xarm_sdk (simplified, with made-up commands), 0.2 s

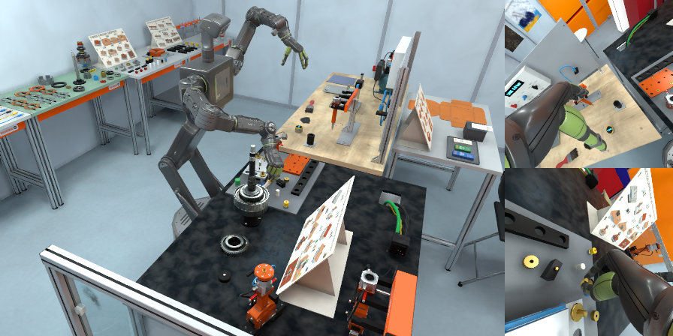R 512 -324 926, -15 -23 -96, 84 -54 0, 0, tips 15 37 124, 16 57 125, 7 45 63, -10 43 56, -22 42 51. L 408 214 1281, 0 0 -100, -100 0 0, 96, tips 15 12 123, 21 -106 124, 4 -106 125, -13 -107 122, -28 -104 102. Base. Camera 938 -1598 1834, -32 78 -54, 92 40 3
right.set_servo_cartesian([511.6, -323.9, 926.4, -179.8, 15.7, 57.3])
right.set_gripper_position(0)
right.move_thumb(15.0, 37.3, 123.9)
right.move_index(16.0, 56.8, 125.0)
right.move_middle(6.7, 45.0, 63.1)
right.move_ring(-10.1, 43.2, 55.7)
right.move_little(-22.0, 42.1, 50.9)
left.set_servo_cartesian([408.2, 214.3, 1281.2, 179.9, 0.0, -90.0])
left.set_gripper_position(850)
left.move_thumb(15.0, 12.0, 123.1)
left.move_index(21.1, -105.7, 124.2)
left.move_middle(4.0, -106.2, 125.3)
left.move_ring(-12.6, -106.9, 121.5)
left.move_little(-28.1, -104.4, 102.2)
base.move(0.0, 0.0, 0.0)

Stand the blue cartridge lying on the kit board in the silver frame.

right.set_servo_cartesian([506.2, -328.5, 934.9, -179.7, 6.0, 56.8])
right.move_thumb(16.1, 49.4, 119.6)
right.move_index(18.4, 43.9, 120.1)
right.move_ring(-10.4, 42.7, 55.8)
right.move_little(-21.7, 42.2, 51.0)
left.set_servo_cartesian([408.3, 214.3, 1281.2, 179.9, -0.1, -90.0])
